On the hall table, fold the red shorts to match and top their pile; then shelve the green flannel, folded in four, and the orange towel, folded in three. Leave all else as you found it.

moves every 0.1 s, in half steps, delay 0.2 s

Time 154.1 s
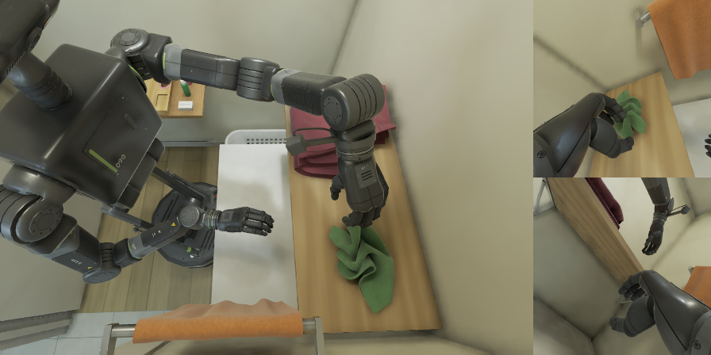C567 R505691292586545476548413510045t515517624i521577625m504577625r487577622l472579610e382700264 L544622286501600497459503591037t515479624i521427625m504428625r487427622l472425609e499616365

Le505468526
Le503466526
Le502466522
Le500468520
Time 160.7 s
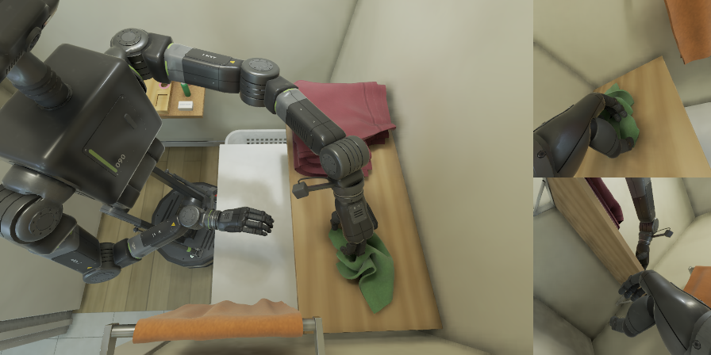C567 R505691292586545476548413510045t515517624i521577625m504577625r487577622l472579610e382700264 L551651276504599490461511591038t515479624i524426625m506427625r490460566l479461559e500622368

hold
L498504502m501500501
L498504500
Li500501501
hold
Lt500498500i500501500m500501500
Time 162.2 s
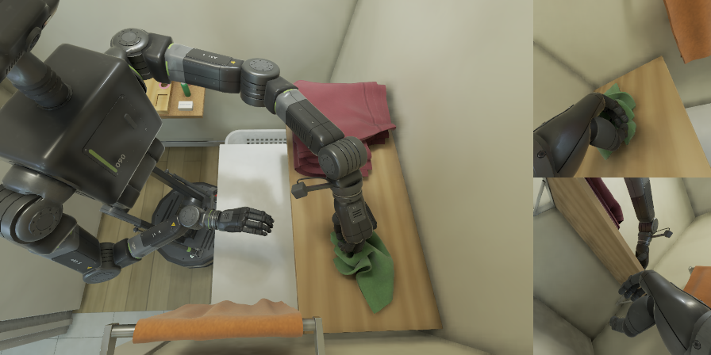C567 R505691292586545476548413510045t515517624i521577625m504577625r487577622l472579610e382700264 L551652276505599488461513591000t517454618i523439624m506442622r490460561l479460555e501623369

Lt500494499i500507499m500504500r500499497l500499498
L498506502500500500500t500497499i499505499
Lt501491497i499508498m499506498r500499498l500499499
L497508505t501490495i499509497m499507497l500499499
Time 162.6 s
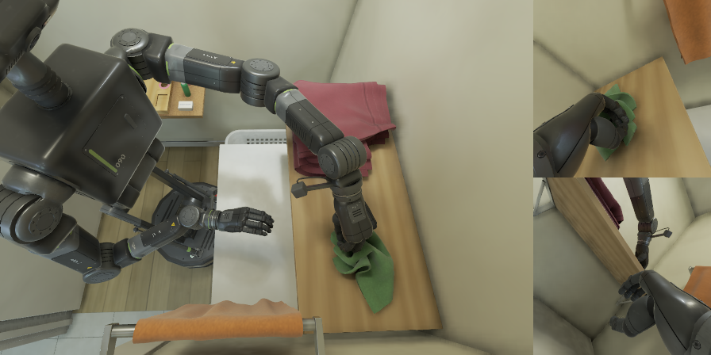C567 R505691292586545476548413510045t515517624i521577625m504577625r487577622l472579610e382700264 L551652275505599486461515591000t517452620i523442624m506445623r490459557l478459552e501623369

Lt501490496r499499499
Li499509497m500506498r499498499
L498506502
Lt501491496
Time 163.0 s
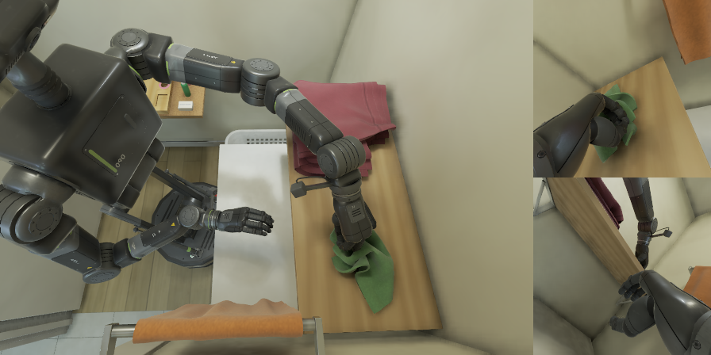C567 R505691292586545476548413510045t515517624i521577625m504577625r487577622l472579610e382700264 L551652276505599486461515591000t517449619i524443624m506448622r490457556l478458551e501624370

Li498510497m500505498
hold
Lm499506498
L498498500500500500500t501490495i498510496
L498494502
L497490505502500500500i498510496m500506497
L497486505
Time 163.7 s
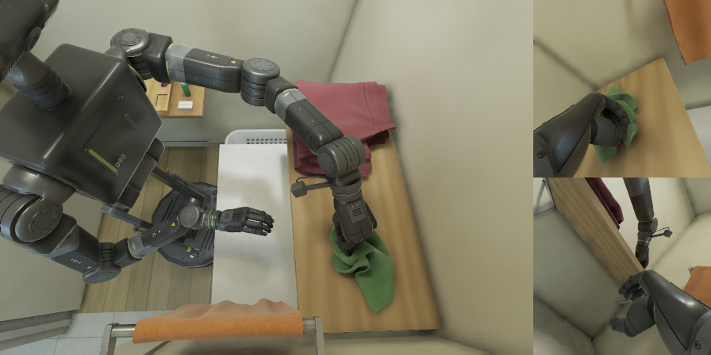C567 R505691292586545476548413510045t515517624i521577625m504577625r487577622l472579610e382700264 L551651276506599486461515591000t517450619i524444624m505450622r490457556l478458551e501623370

L496480503t501489495
L498474502
L498472502
L498474502
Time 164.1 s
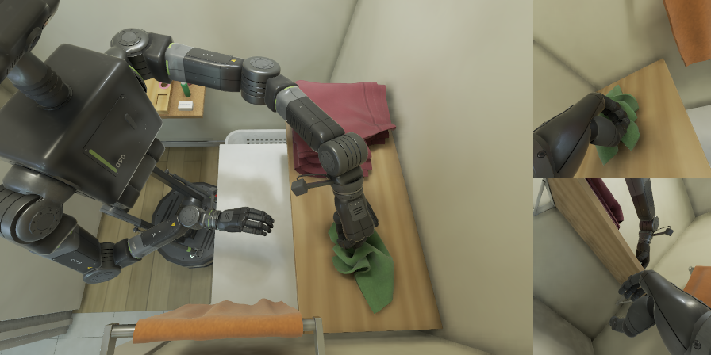C567 R505691292586545476548413510045t515517624i521577625m504577625r487577622l472579610e382700264 L551648276505599487461514591000t517449619i524444624m506450622r490457556l478458551e501622370

L496478503t498511505i500499501m501497503r500503510l501503509
L496484503t498508505i500502501m501499503
Lm501501502
Lt498503502i500506500m500501501
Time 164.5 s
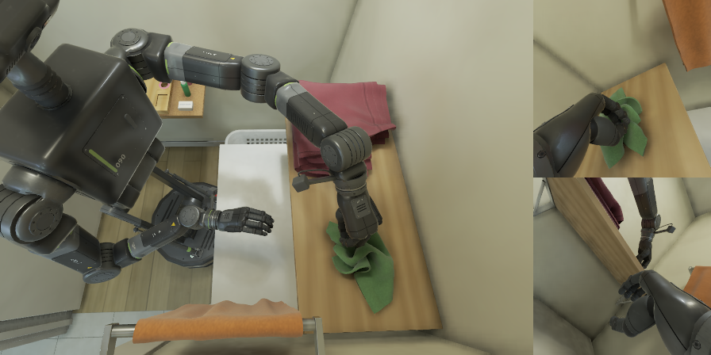C567 R505691292586545476548413510045t515517624i521577625m504577625r487577622l472579610e382700264 L551645276506599487461514591000t517452621i524443625m506449624r490459561l479460555e501620369

Li499504499
Lt498506501i499500500m500496501
L496498503t498516501i502488501m500486501
L496498503498500498500t498525501i502481500m501478501
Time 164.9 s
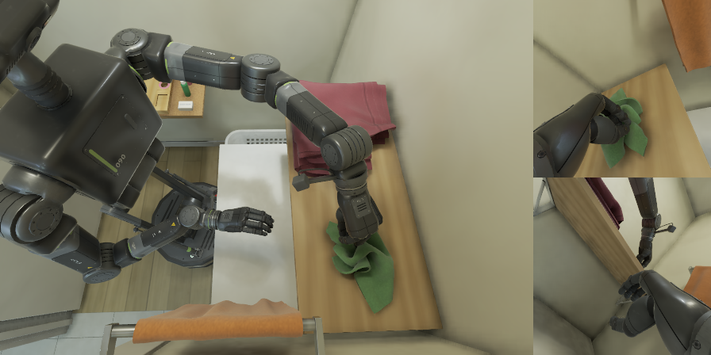C567 R505691292586545476548413510045t515517624i521577625m504577625r487577622l472579610e382700264 L551644276506599487461514591000t517455624i524446626m506450625r490460566l479461560e501619369

L497498505t499523500i500481499m500482499
L497498505i498487498m500485499
L496498503498502500500i498494499
L496500503
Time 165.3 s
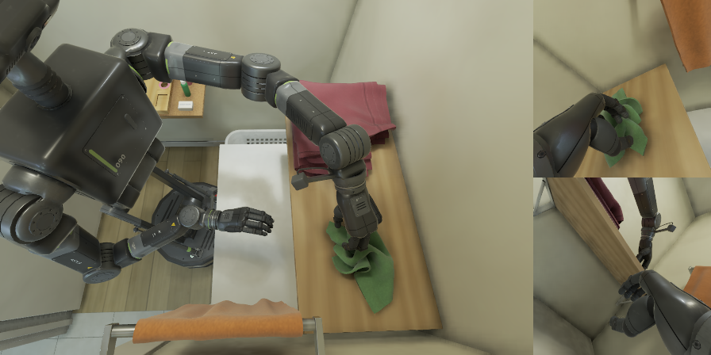C567 R505691292586545476548413510045t515517624i521577625m504577625r487577622l472579610e382700264 L551644277506599486461515591040t515481625i525425625m507428625r490460566l479461560e501620371

L496500503
L494498503500500498500
L496498503498500498500
L497498505
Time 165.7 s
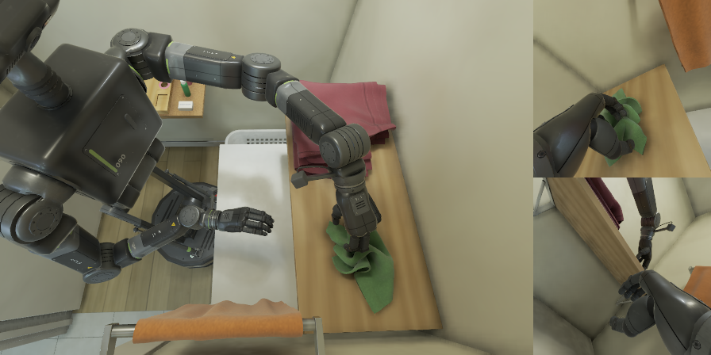C567 R505691292586545476548413510045t515517624i521577625m504577625r487577622l472579610e382700264 L550644277506599485462516591045t515484625i524423625m507423625r490460566l479461560e501621372

hold
L496496503498502498500
L496498503
L496504503
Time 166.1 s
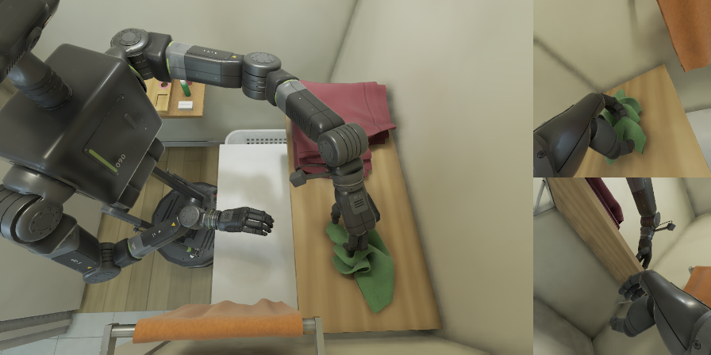C567 R505691292586545476548413511045t515517624i521577625m504577625r487577622l472579610e382700264 L550644278507598484462518591046t515484625i524423625m507423625r490460566l479461560e501621373

L496510503
L498516500
L498520500
L498520500
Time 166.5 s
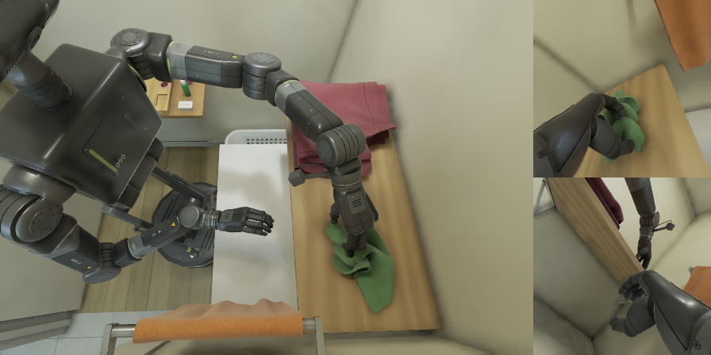C567 R505691292586545476548413510045t515517624i521577625m504577625r487577622l472579610e382700264 L550646278507598483463518591046t515484625i524423625m507423625r490460566l479461560e502622374

L496518503
L498512502
hold
L498500500
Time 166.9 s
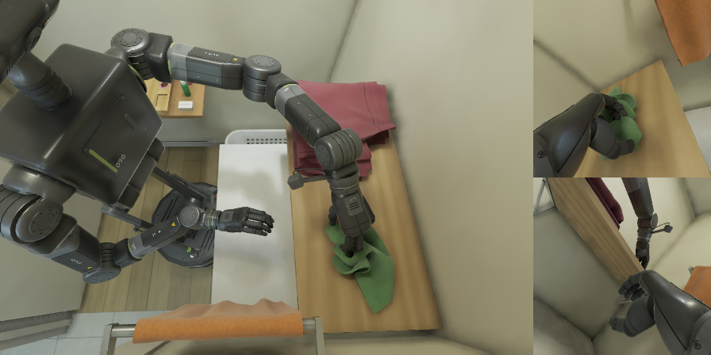C567 R505691292586545476548413510045t515517624i521577625m504577625r487577622l472579610e382700264 L550650278507598483463518591046t515484625i524423625m507423625r490460566l479461560e502625374

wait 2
Lm500501500
L498502500
L498504500
hold
L498504500m499500501
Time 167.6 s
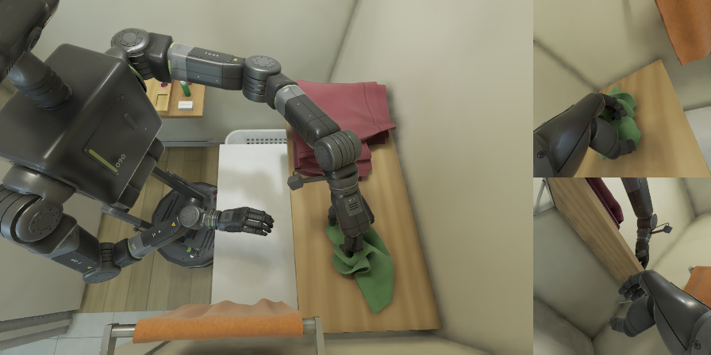C567 R505691292586545476548413510045t515517624i521577625m504577625r487577622l472579610e382700264 L550651278507598483463518591046t515484625i524423625m507423625r490460566l479461560e502626374

hold
Lt501499500
L498506500
Lm500501500
L500506500t501491499i500504500m500505499r500500499l500500499
Lt502483497i499508499m500509497r500500497l500500497
L500506500t502480496i499509499m500511497l501500497
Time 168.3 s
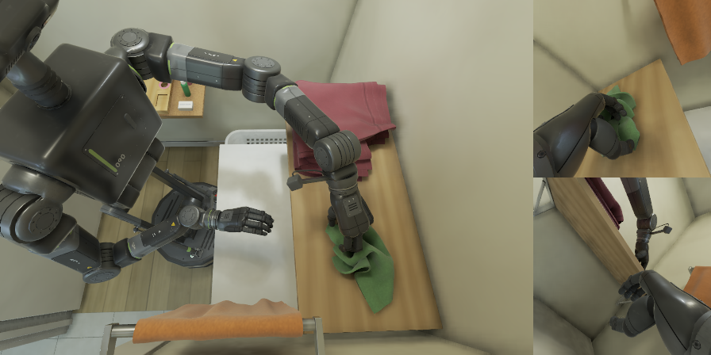C567 R505691292586545476548413511045t515517624i521577625m504577625r487577622l472579610e382700264 L550651278507598483463518591045t514483624i524423625m506423626r490460566l479461560e501626374

L498504500t501488497i499507499r500500497
L498504500t500498500i500503500m500504500r500500497l501499497
L498504502t499504502m500501501
Lt499506502i501500500r500500497
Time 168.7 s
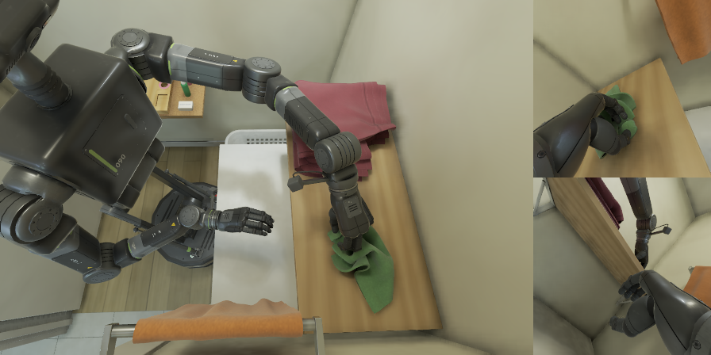C567 R505691291586545476548413510045t515517624i521577625m504577625r487577622l472579610e382700264 L550652277507598483463518591018t516465621i523432624m506432623r490460563l479461557e501626374

L498506502t499505502i500500501r500499498l500499498
Lt499505501m501500501l500499499
Lr500499501l500500501
L498508502t500504501r500500502
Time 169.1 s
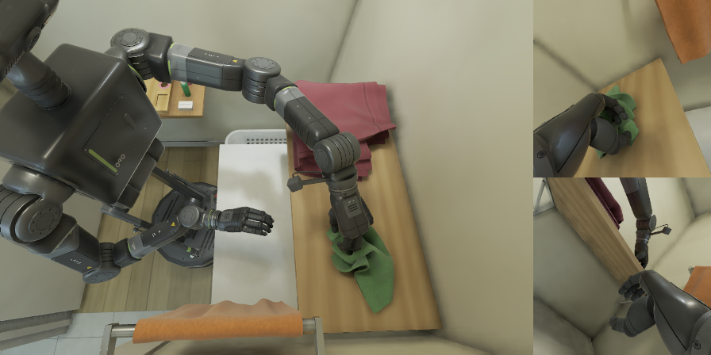C567 R505691292586545476548413511045t515517624i521577625m504577625r487577622l472579610e382700264 L550652277507598482463519591022t515469623i523432625m506433624r490459559l479459554e501626374

hold
Lt500505501i501498500m500498501r500500502l500500502
L498508502500500500500t500507501m500497501r500501503
L498508502498500500500t500508501i500497500r500502503
L498508502498500498500t500506501i500500501m500499501r500501503l500500502
L498508502496500499500t500506502i500501500m500499501r500500502
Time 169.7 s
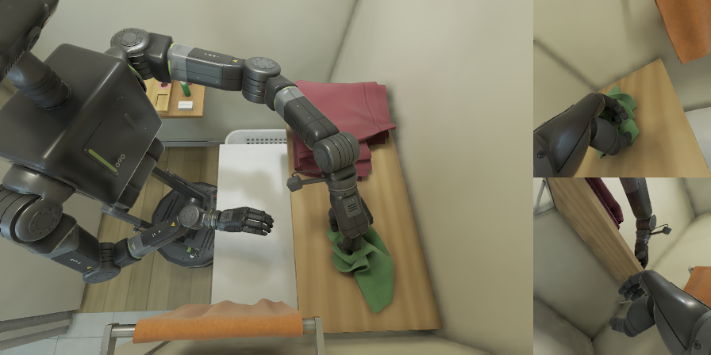C567 R505691292586545476548413511045t515517624i521577625m504577625r487577622l472579610e382700264 L550652277508598481463520591024t515471623i524431625m506432624r490460563l478460557e501627374

L498508502496500499500t500503502i500503500m500501501r500499502l501501503
L498508502496500499500t500498500i500504499m500502500r500499501l501501501
L498510502496500499500t501488497i499509498m500507498r500499498l501500499
L498510502496500499500t502479493i498513497m500512496r500500497l500500497
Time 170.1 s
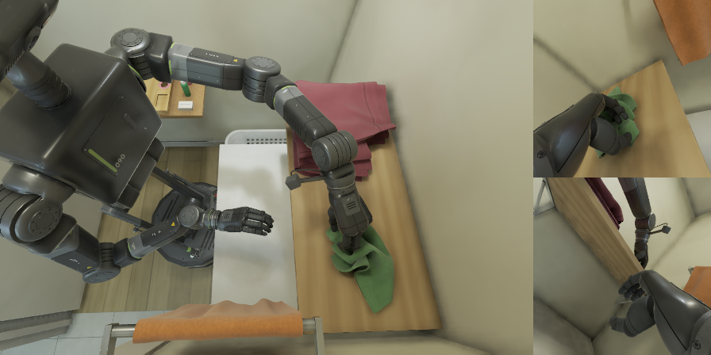C567 R505691292586545476548413511045t515517624i521577625m504577625r487577622l472579610e382700264 L550652277509597479463523590024t515471623i524432625m506432625r490460566l479460559e502628376

L500508502493500497500t502481493r500500497
L500506502493500497500t502486495i499510497m500508497r500500497l500500498
L499506504491500497500m499508498r500500497l501499498
L499506504491500497500t502488496i499510497r500500497l501499498
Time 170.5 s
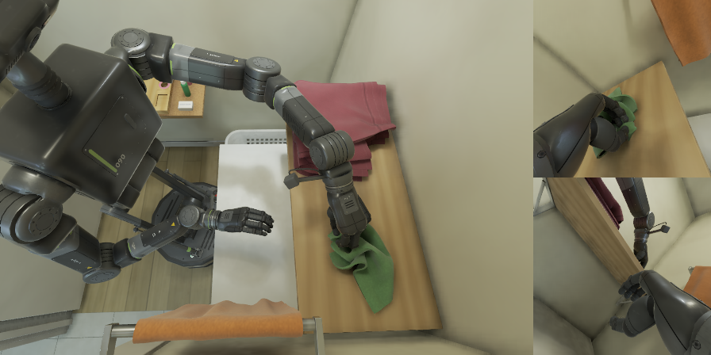C567 R505691291586545476548413510045t515517624i521577625m504577625r487577622l472579610e382700264 L550652277511596475463528589005t516458620i523438624m506439623r490460563l479460556e502630378

L500508502491500495500t501487495m499509497r500500497l500499498
L500508502493500497500i498511497l500500498
L500508502496500499500t502486495m500509497r500499497l500500498
L500508500498500498500l500499498
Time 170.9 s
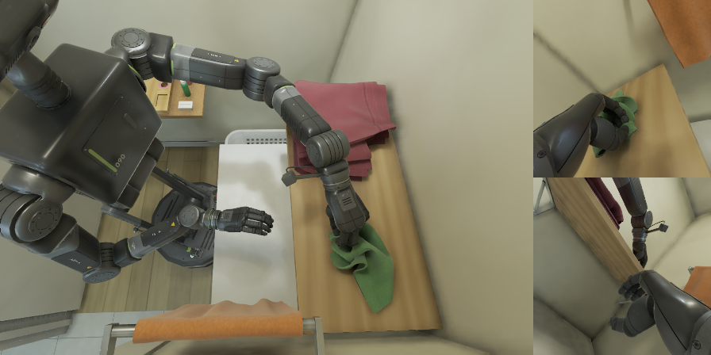C567 R505691292586545476548413511045t515517624i521577625m504577625r487577622l472579610e382700264 L550653277513594468465535587003t516458621i523439625m506440623r490460559l479459553e502633381

Li499512496m500510496
Lt502485494i499513496r499499499l500499499
hold
Lm499511496r500499499
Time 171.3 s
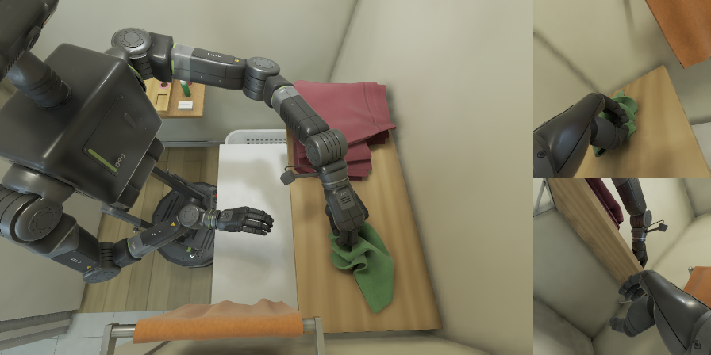C567 R505691292586545476548413511045t515517624i521577625m504577625r487577622l472579610e382700264 L550652278514593466465536586002t516457621i524439625m506441624r490459557l478458552e502634382

L500508500r500498499
L500498500500500500500t501484493
L500500500i497513495
L500502500502500502500
L500496500505500503500m500510496
L500488500507498503500
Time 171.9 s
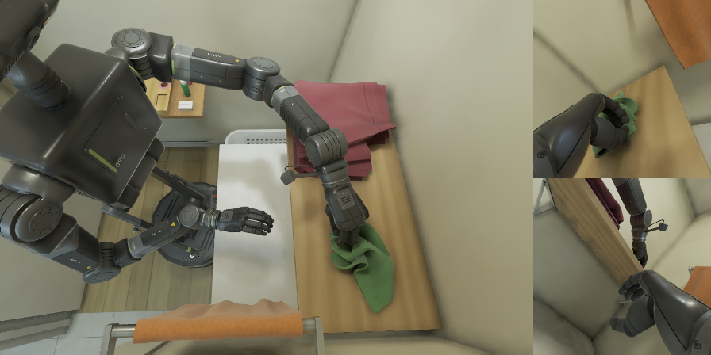C567 R505691292586545476548413511045t515517624i521577625m504577625r487577622l472579610e382700264 L550652277514593466465537586002t516458622i524440625m505442624r490457556l478458551e502634382

L500480502507498503500t502483493
L498472502507500505500m500510495
L498468502507500505500
L498468502t502482492i498513496
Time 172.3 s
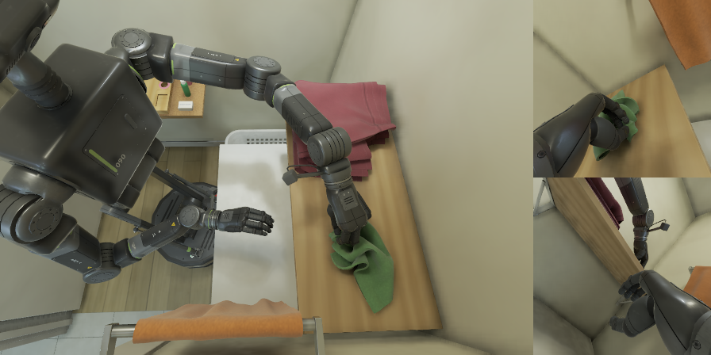C567 R505691292586545476548413510045t515517624i521577625m504577625r487577622l472579610e382700264 L550650278512595470464532587001t516458622i523441625m506443625r490457556l478458551e502631381

L497468505504498501500
L495470507m499510495
L494472509502498500500t502481492m499511495
L494472511502498500500i499513495
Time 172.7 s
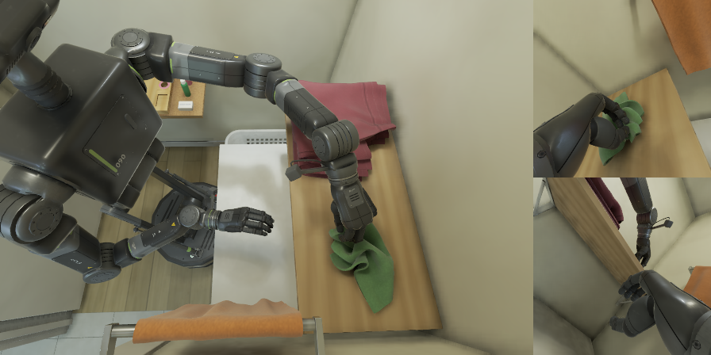C567 R505691292586545476548413510045t515517624i521577625m504577625r487577622l472579610e382700264 L550644279510596474462528588001t516459622i523442625m506443624r490457556l478458551e502626379

L492472512
L490472512502498502500t502480491i498513495
L488474512t501479491m500508496
L488472514502498502500
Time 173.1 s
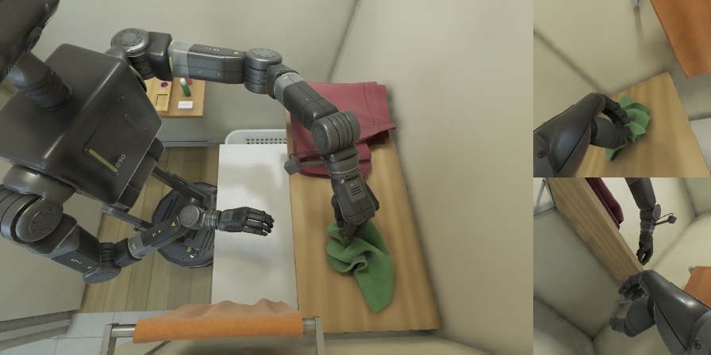C567 R505691292586545476548413510045t515517624i521577625m504577625r487577622l472579610e382700264 L549639280510596475461527588000t517459623i524443625m505447623r490457556l478458551e502624380

L486474515
L485474517502498500500i498514495
L485476517
L483476519502498502500
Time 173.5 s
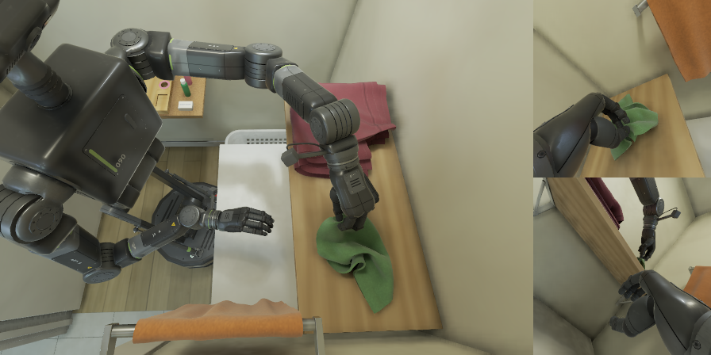C567 R505691292586545476548413511045t515517624i521577625m504577625r487577622l472579610e382700264 L547634283510597477460525588000t517458623i524442625m506447623r490457556l478458551e503621382

L483478517m500508496
L485480517502498502500e501484518
L488484512
L490488510t501478490
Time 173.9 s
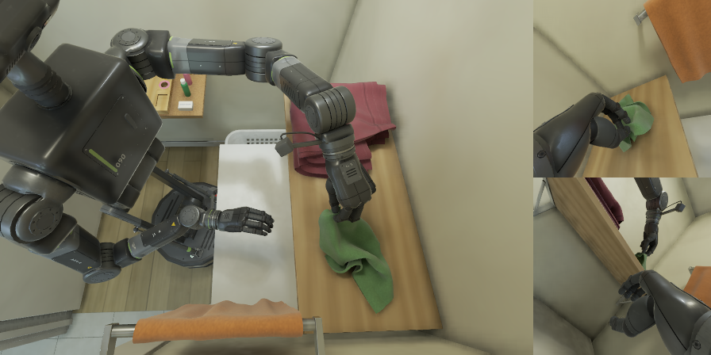C567 R505691292586545476548413511045t515517624i521577625m504577625r487577622l472579610e382700264 L544630287510597478459524588000t517459623i525443626m506448623r490457556l478458551e503619385

L493494505
hold
hold
hold
